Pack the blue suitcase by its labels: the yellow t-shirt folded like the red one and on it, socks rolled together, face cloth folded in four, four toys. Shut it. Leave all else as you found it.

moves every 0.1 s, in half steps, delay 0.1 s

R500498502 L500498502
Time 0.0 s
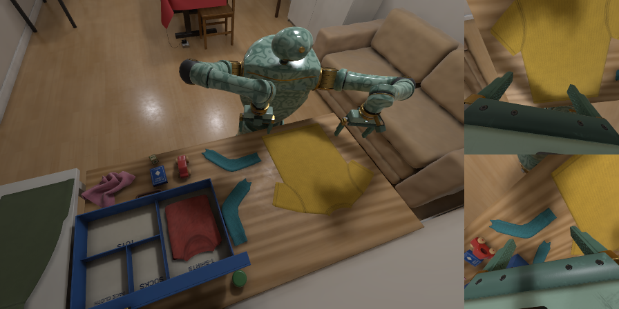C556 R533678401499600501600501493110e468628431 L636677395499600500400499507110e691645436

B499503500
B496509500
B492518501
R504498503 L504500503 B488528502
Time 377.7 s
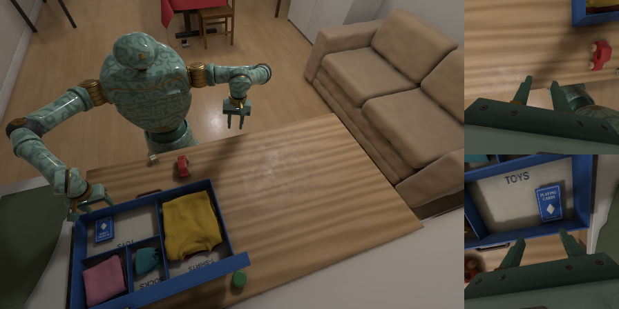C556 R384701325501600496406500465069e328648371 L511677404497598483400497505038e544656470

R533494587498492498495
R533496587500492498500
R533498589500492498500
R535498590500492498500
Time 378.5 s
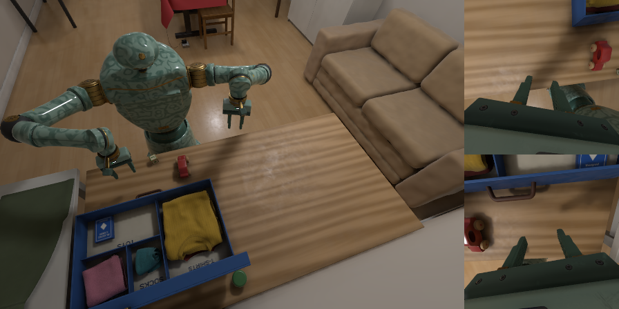C556 R397701359503600493410500455061e323647373 L511677404497598483400497505038e544656470

R535520586500492498497
R535526586500492498500
R536528584498492500500
R538532582498492500500
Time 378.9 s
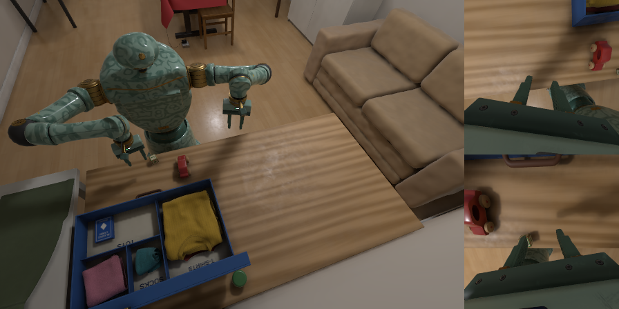C556 R404706379504600492413500450058e329649371 L511677404497598483400497505038e544656470

R537534578500492498500
R527528562
R516518544500496498500
R508508524
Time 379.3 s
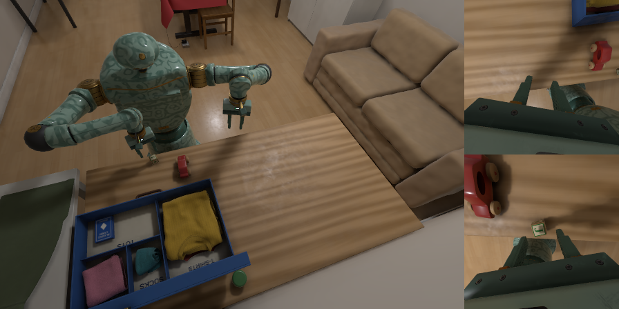C556 R410712393505600492416500446058e342652367 L511677404497598483400497505038e544656470

hold
hold
R500500500
hold
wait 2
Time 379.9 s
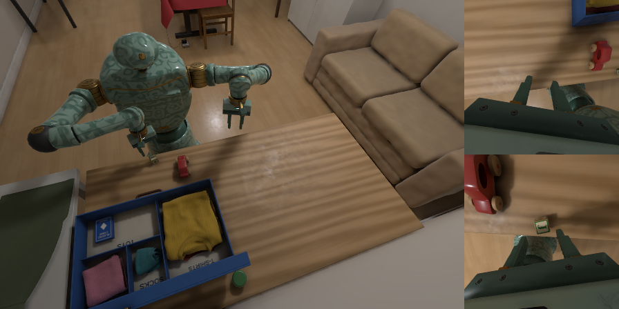C556 R411713395505599492416500445058e344653367 L511677404497598483400497505038e544656470

R500500500
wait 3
R500508500500500500497
R500520498
R501532496
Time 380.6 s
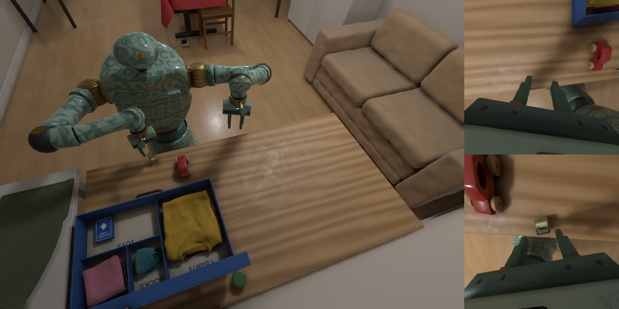C556 R411714395505599492416500445055e344654367 L511677404497598483400497505038e544656470

R499538494e502516498
R499540494
R501540494
R501532496498500500497
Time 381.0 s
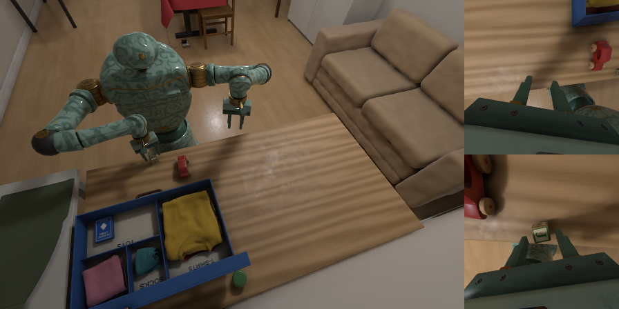C556 R411723393505600492416500445055e344657366 L511677404497598483400497505038e544656470

R498522498
R498510500
R500502500
hold
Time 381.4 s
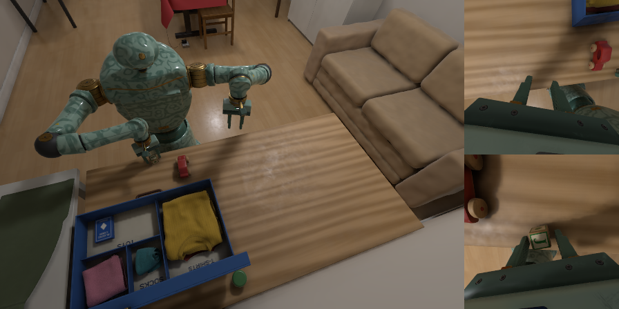C556 R412727393505599491416500445052e345660366 L511677404497598483400497505038e544656470

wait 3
R500500502500500500496
hold
R500498500500500500496
R500498500
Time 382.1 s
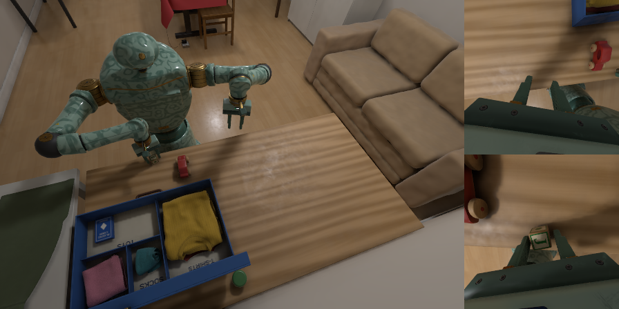C556 R412727393505599491416500445048e345661366 L511677404497598483400497505038e544656470

R500498500500500500496
hold
R498500502500500500496
hold
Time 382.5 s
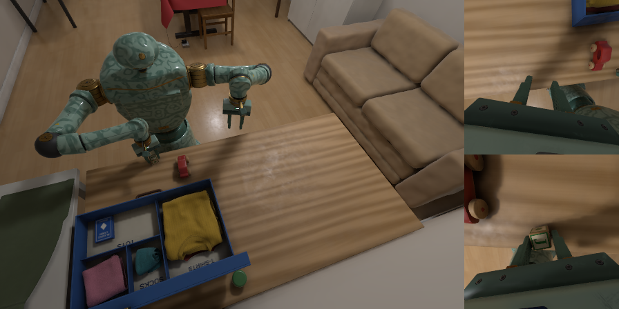C556 R412727392505599491416500445040e345660366 L511677404497598483400497505038e544656470

R500500502500500500496
R500498500
R500498500500500500496
hold
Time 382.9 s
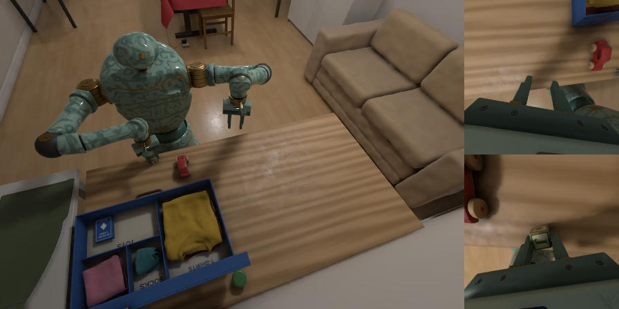C556 R412727393505599491416500445033e345661366 L511677404497598483400497505038e544656470

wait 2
R500478500
R498456498
R494436491
R489426480500502500500
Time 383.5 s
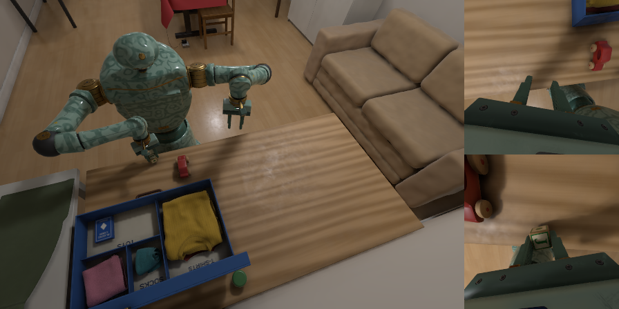C556 R412722392506599491416500445033e344658366 L511677404497598483400497505038e544656470

R485432459500506500500
R480446440500508500500
R479460427500508500500
R478468421500508500500
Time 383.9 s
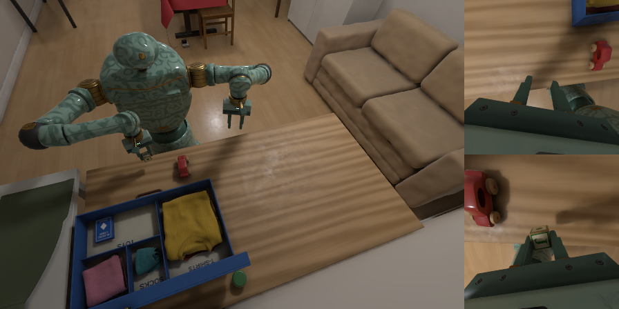C556 R409709384506599491414500448033e336650369 L511677404497598483400497505038e544656470

R476476418
R477480416498506502500
R477484416498508502500
R477486416498508500500
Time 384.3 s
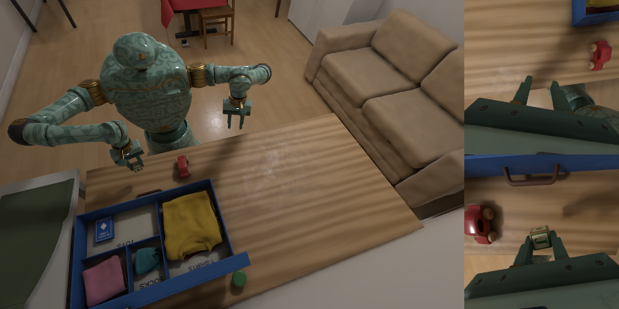C556 R405703367505600492412501452033e329648371 L511677404497598483400497505038e544656470

R477490416498506500500
R477496416498506502500
R477498416498508502500
R475500414498508500500
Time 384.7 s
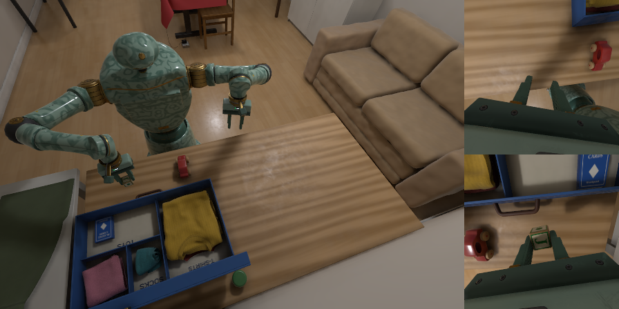C556 R400701349505600491410501457033e327648371 L511677404497598483400497505038e544656470

R473500416498508500500
R473500416498508502500
R472500418498508502500
R474502418498506502500
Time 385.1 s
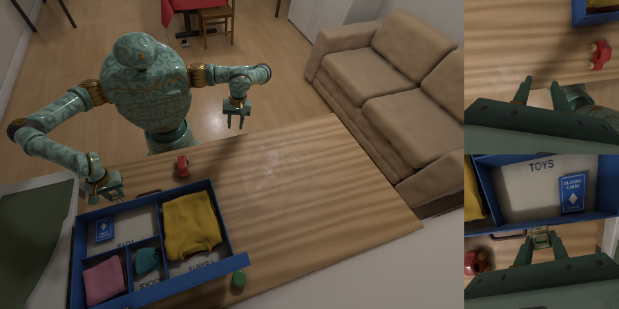C556 R395701331504600491407501462033e329649371 L511677404497598483400498505038e544656470

R476500418498506502500
R477500416498508502500
R479502415498508500500
R482506418498506500500
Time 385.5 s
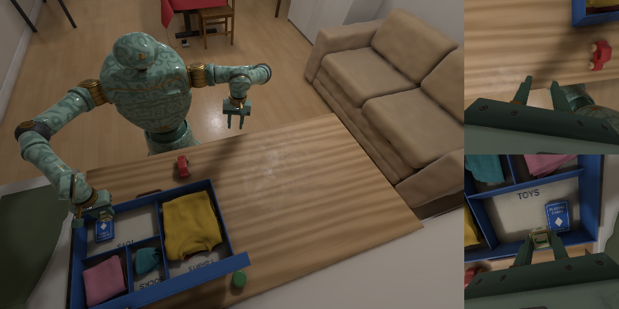C556 R390701313503600491406500467033e337650369 L511677404497598483400498505038e544656470

R487526425498504502500
R493548438
R498550455
R499536471
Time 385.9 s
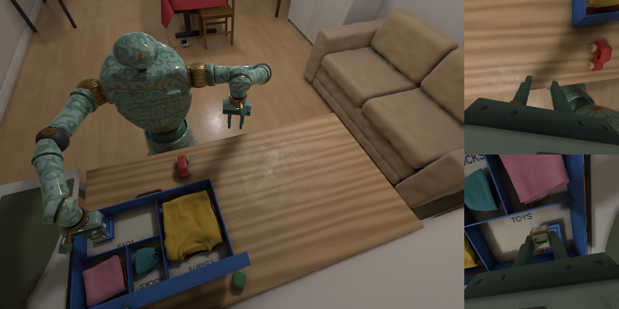C556 R388706297504600491405501470033e352655366 L511677404497598483400498505038e544656470

R500518488
hold
hold
hold
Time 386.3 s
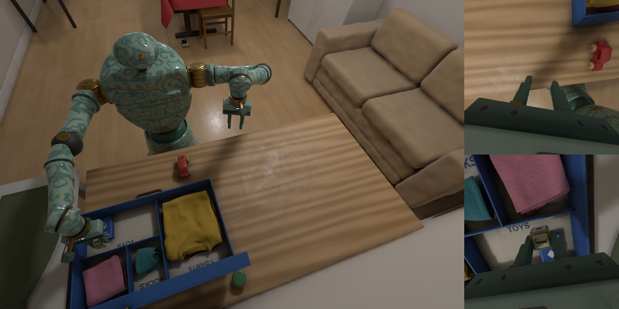C556 R387711293503599490405500470033e359659366 L511677404497598483400497505038e544656470

R502512500
R500524500
R500538500
R500544502500502500500
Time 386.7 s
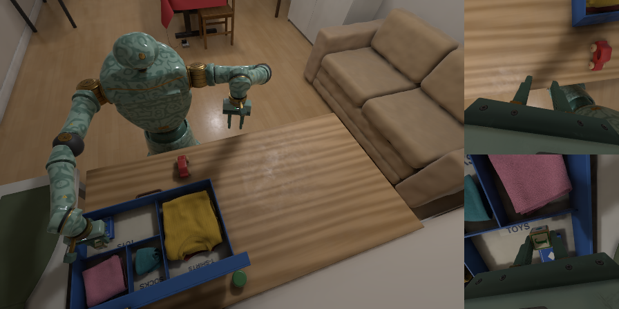C556 R388714293503599490405500470033e360661366 L511677404497598483400497505038e544656470

R500540502
R500526500
R500512500
R500502502
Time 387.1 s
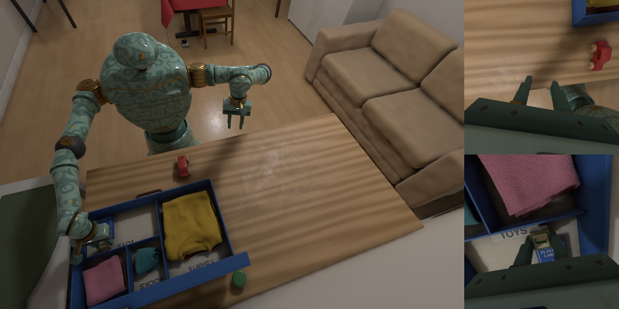C556 R388722293503599490404500471033e359665366 L511677404497598483400497505038e544656470

hold
hold
hold
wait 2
R500496500
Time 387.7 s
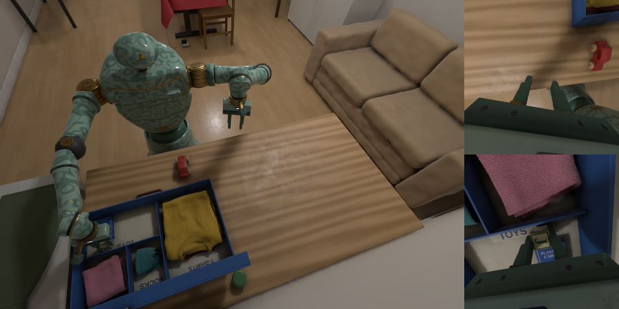C556 R388723293503599490404500471033e359665366 L511677404497598483400497505038e544656470

hold
R500498502
hold
hold
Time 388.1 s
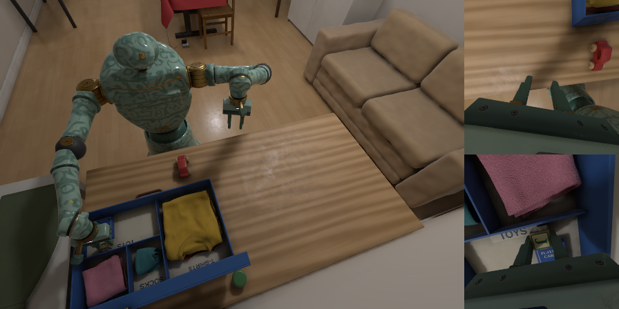C556 R388722293503599490404500471033e359665366 L511677404497598483400497505038e544656470

hold
R500502500
R498506500
R500510502
R500510502
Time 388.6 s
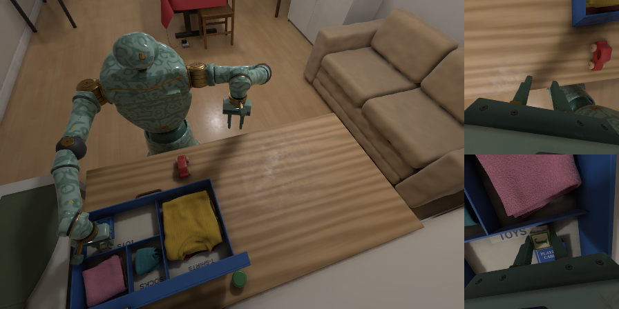C556 R388723293503599490404500471033e359666366 L511677404497598483400497505038e544656470

R498510502
R498510502
R500508502
R500498502
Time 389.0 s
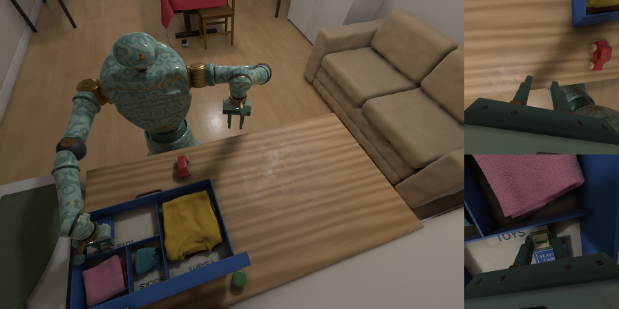C556 R387725293503599490404500471033e359667365 L511677404497598483400497505038e544656470

hold
hold
hold
hold
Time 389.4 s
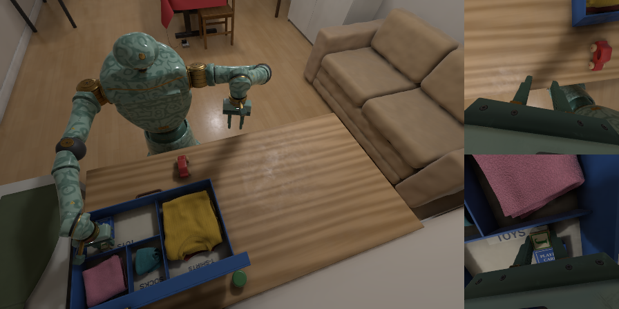C556 R387725293503599490404500471033e358667365 L511677404497598483400497505038e544656470

R500498500
R500498500500500500510
R500498500500500500504
hold
hold
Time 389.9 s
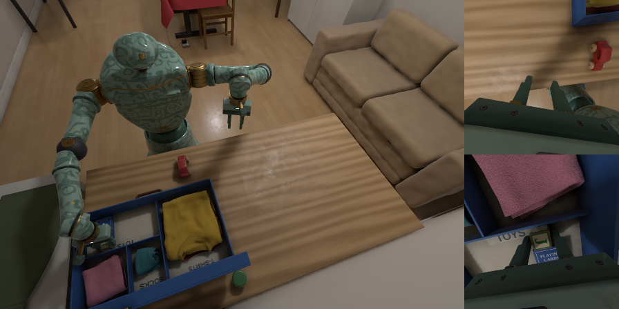C556 R387725293503599490404500471041e359667366 L511677404497598483400497505038e544656470

R500500502500498502510
hold
R500492502500500500512
R500474502
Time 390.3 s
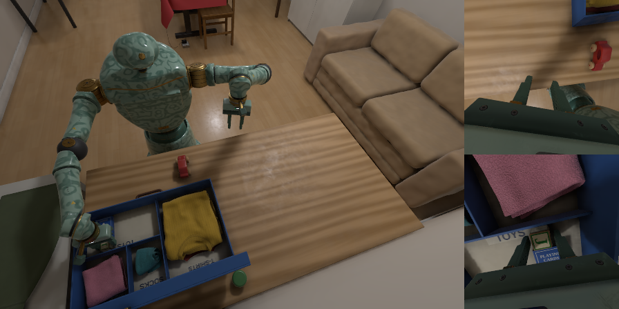C556 R387725293502599490405499470047e359667366 L511677404497598483400497505038e544656470

R499462504
R499466504
R498476502
hold
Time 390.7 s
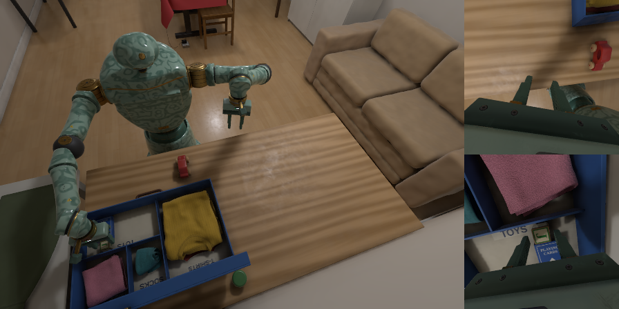C556 R387719293503599490405500470049e358663366 L511677404497598483400497505038e544656470

R500496502
hold
hold
R501478504500500500503
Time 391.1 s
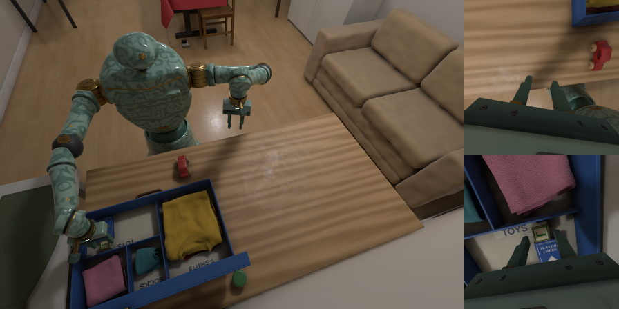C556 R387718293503599490405500470049e358663366 L511677404497598483400497505038e544656470

R504456509500500500505
R507434518498502500500
R511426526498504498503
R523440543
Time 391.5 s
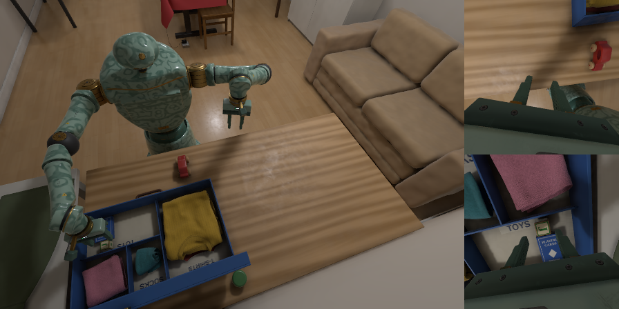C556 R388712294503599490405500470054e355658366 L511677404497598483400497505038e544656470

R536460561502502498503
R544476571502502500500
R548484574502504500500
R550490574
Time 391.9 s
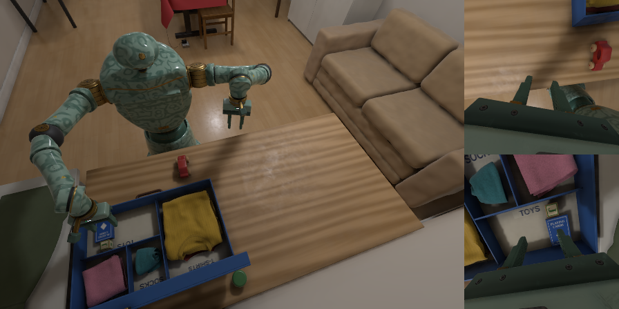C556 R394701307503599490404500473060e346650367 L511677404496598483400497505038e544656470

R552492572502502498504
R554494573
R552496572502502498500
R552496574
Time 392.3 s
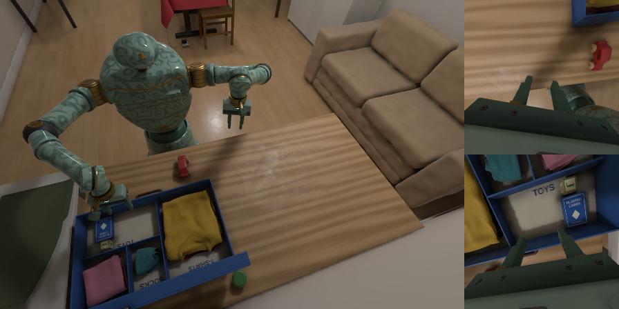C556 R405699322502599490403500474064e344648368 L511677404497598483400497505038e544656470

R554494575502502500503
R554496573
R554496571
R552498570502502498500
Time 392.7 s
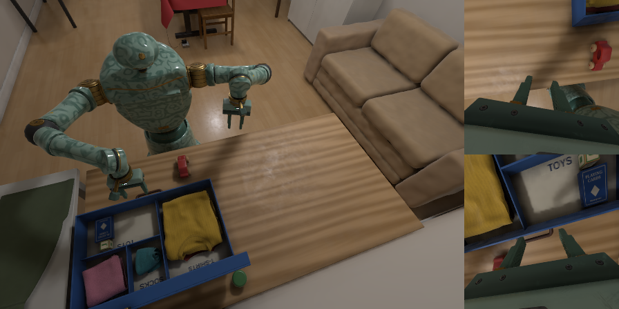C556 R415699337502600490403499476067e347646368 L511677404497598483400497505038e544656470

R552498572502502498504
R552500572
R552504572
R552508572500502500500
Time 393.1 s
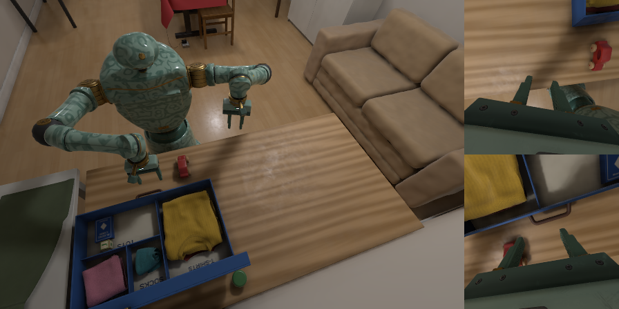C556 R426699353502600491403500477071e354645368 L511677404497598483400497505038e544656470

R552512572
R552518570502502498500
R550522570502502498503
R549524568
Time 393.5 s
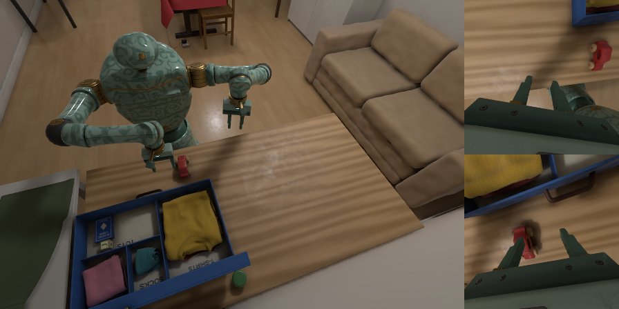C556 R436701366501600491402499478071e364647369 L511677404497598483400497505038e544656470

R547522565
R539520552
R528514536
R513506519
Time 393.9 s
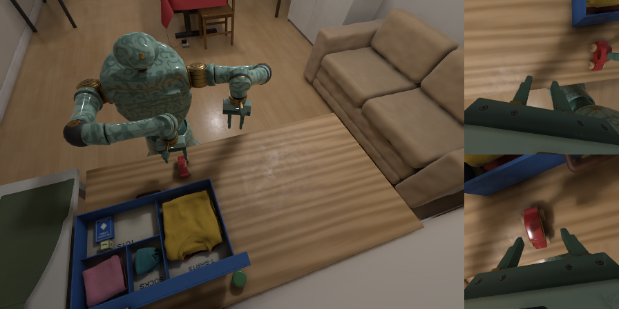C556 R446706381501600491402499479074e375649371 L511677404497598483400497505038e544656470

hold
hold
hold
hold
hold
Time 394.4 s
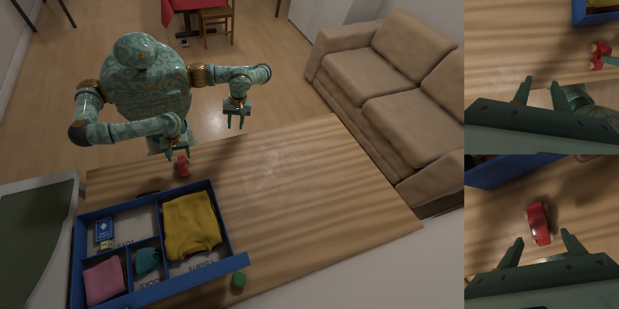C556 R448707383502600491402500479074e377650371 L511677404497598483400497505038e544656470

R500510500
R502524498500502500497
R502538498
R503546496
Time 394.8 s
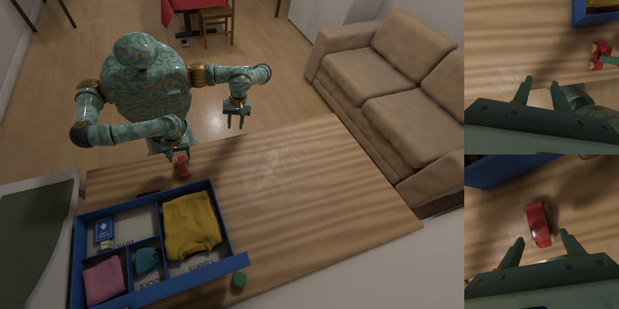C556 R448710383502600491402500479071e377652371 L511677404497598483400497505038e544656470

R505550497
R505546497500500498497
R502538498
R500526498
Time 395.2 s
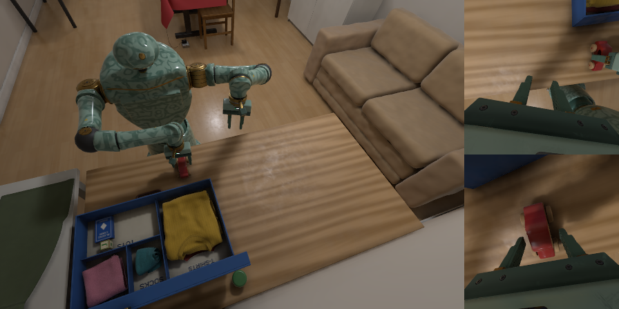C556 R449721382502600492402500480068e378658370 L511677404497598483400497505038e544656470

R500512498
hold
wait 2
R500498502500500500495
hold
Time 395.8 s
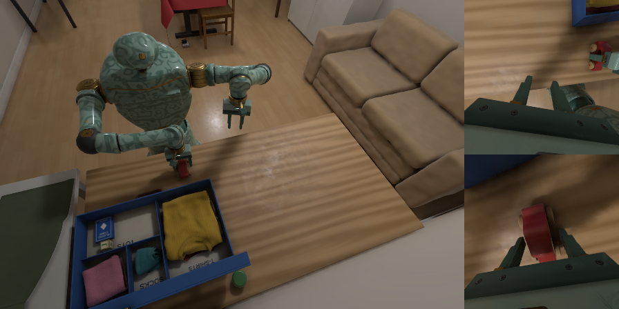C556 R450724381502600492402501480068e378660370 L511677404497598483400497505038e544656470

R500498502500500500495
hold
R500500502500500500495
hold
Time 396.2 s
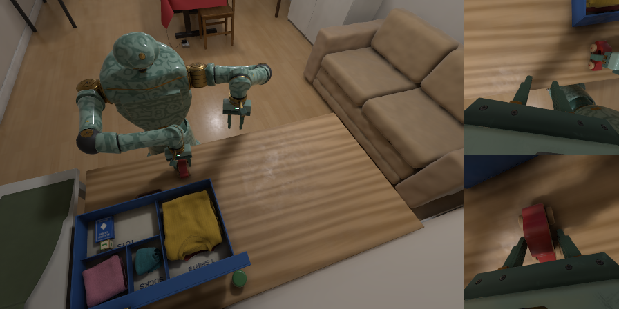C556 R450724382502600492402501480059e378660370 L511677404497598483400497505038e544656470

R500500500500500500495
hold
R500498502500500500495
hold
